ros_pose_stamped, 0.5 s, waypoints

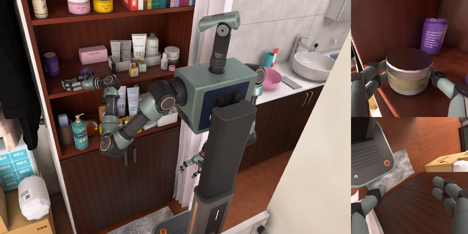R 189 -43 745, 0 63 -77, 32 73 60, 84, tips 0 -51 145, 12 49 147, -12 50 147. L 555 507 1324, 69 69 -21, 71 -71 -1, 65, tips 0 40 145, 12 -42 146, -12 -42 146. Camera -773 709 2120, 67 -43 -61, -48 -87 8
right_pose: {position: {x: 0.1886, y: -0.0426, z: 0.7455}, orientation: {x: -0.151, y: -0.930, z: -0.332, w: 0.052}}
right_gripper: {position: 0.0836}
right_thumb: {thumb_x: 0.0000, thumb_y: -0.0511, thumb_z: 0.1455}
right_index: {index_x: 0.0115, index_y: 0.0493, index_z: 0.1466}
right_middle: {middle_x: -0.0115, middle_y: 0.0498, middle_z: 0.1469}
left_pose: {position: {x: 0.5549, y: 0.5075, z: 1.3239}, orientation: {x: -0.718, y: -0.297, z: -0.581, w: 0.243}}
left_gripper: {position: 0.0649}
left_thumb: {thumb_x: 0.0000, thumb_y: 0.0401, thumb_z: 0.1453}
left_index: {index_x: 0.0115, index_y: -0.0418, index_z: 0.1462}
left_middle: {middle_x: -0.0115, middle_y: -0.0421, middle_z: 0.1465}

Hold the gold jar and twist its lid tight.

right_pose: {position: {x: 0.1888, y: -0.0430, z: 0.7450}, orientation: {x: -0.151, y: -0.930, z: -0.332, w: 0.052}}
right_gripper: {position: 0.0845}
right_thumb: {thumb_x: 0.0000, thumb_y: -0.0516, thumb_z: 0.1454}
right_index: {index_x: 0.0115, index_y: 0.0505, index_z: 0.1466}
right_middle: {middle_x: -0.0115, middle_y: 0.0502, middle_z: 0.1469}
left_pose: {position: {x: 0.5535, y: 0.5059, z: 1.3146}, orientation: {x: -0.722, y: -0.296, z: -0.576, w: 0.243}}
left_gripper: {position: 0.0656}
left_thumb: {thumb_x: 0.0000, thumb_y: 0.0414, thumb_z: 0.1454}
left_index: {index_x: 0.0115, index_y: -0.0429, index_z: 0.1463}
left_middle: {middle_x: -0.0115, middle_y: -0.0431, middle_z: 0.1465}
